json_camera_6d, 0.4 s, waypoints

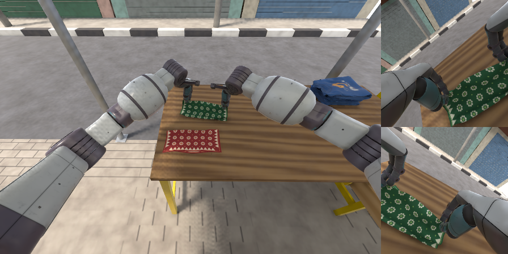R 189 -120 829, 0 68 74, 18 -73 67, 0, tips 23 51 152, 30 71 154, 6 69 153. L -20 -158 858, 0 67 74, -22 72 -65, 0, tips 22 -53 151, 30 -70 153, 6 -67 152. Base. Head 0 48. Camera 1415, 0 -67 -74
{"right": {"position": [0.189, -0.120, 0.829], "rotation": [-0.984, -0.133, 0.117, 0.177, -0.725, 0.665], "gripper": 0.000, "thumb": [0.023, 0.051, 0.152], "index": [0.030, 0.071, 0.154], "middle": [0.006, 0.069, 0.153]}, "left": {"position": [-0.020, -0.158, 0.858], "rotation": [0.975, 0.168, -0.146, -0.222, 0.724, -0.654], "gripper": 0.000, "thumb": [0.022, -0.053, 0.151], "index": [0.030, -0.070, 0.153], "middle": [0.006, -0.067, 0.152]}, "base": [0.000, 0.000, 0.000], "head": [0.001, 0.839]}

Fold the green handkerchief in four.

{"right": {"position": [0.191, -0.122, 0.832], "rotation": [-0.984, -0.133, 0.117, 0.177, -0.725, 0.666], "gripper": 0.000, "thumb": [0.025, 0.073, 0.143], "index": [0.029, 0.054, 0.148], "middle": [0.006, 0.063, 0.150]}, "left": {"position": [-0.019, -0.160, 0.860], "rotation": [0.975, 0.167, -0.146, -0.222, 0.723, -0.654], "gripper": 0.000, "thumb": [0.025, -0.071, 0.144], "index": [0.029, -0.054, 0.147], "middle": [0.007, -0.063, 0.150]}, "base": [0.000, 0.000, 0.000], "head": [-0.002, 0.840]}
